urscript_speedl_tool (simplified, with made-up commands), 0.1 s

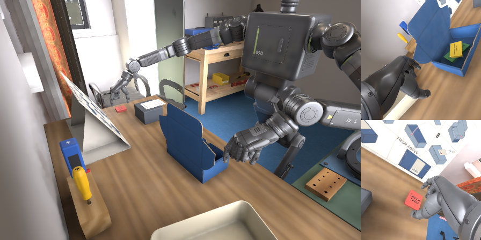R -345 503 1044, 0 100 0, -88 0 -48, 49, tips 15 3 124, 15 91 125, 6 43 74, -10 41 66, -21 40 59. L 178 416 463, -14 99 -1, 99 14 5, 47, tips 15 -5 125, 15 -89 125, 7 -44 74, -10 -41 66, -22 -40 59. Base. Camera 553, 0 51 86, 100 0 0

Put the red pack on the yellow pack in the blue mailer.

right: speedl(in_tool([0.000, 0.003, 0.090, 0.00, 0.00, 0.00]), a=5)
right: rq_move(124)
right: set_thumb([0.000, 0.000, 0.000])
right: set_index([0.000, 0.000, 0.000])
right: set_middle([0.000, 0.000, 0.000])
right: set_ring([0.000, 0.000, 0.000])
right: set_little([0.000, 0.000, 0.000])
left: speedl(in_tool([0.000, 0.000, 0.000, 0.00, 0.00, 0.00]), a=5)
left: rq_move(131)
left: set_thumb([0.000, 0.000, 0.000])
left: set_index([0.000, 0.000, 0.000])
left: set_middle([0.000, 0.000, 0.000])
left: set_ring([0.000, 0.000, 0.000])
left: set_little([0.000, 0.000, 0.000])
set_base([0.000, 0.000, 0.00])
